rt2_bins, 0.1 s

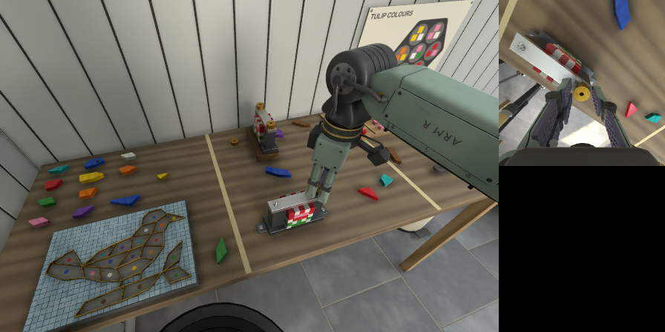R 488 -267 106, 0 0 -100, 63 -78 0, 32. Base. Camera 234 -24 485, 67 -21 -71, -30 -95 0

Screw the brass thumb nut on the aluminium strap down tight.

0 128 128 128 127 127 134 173 128 128 128
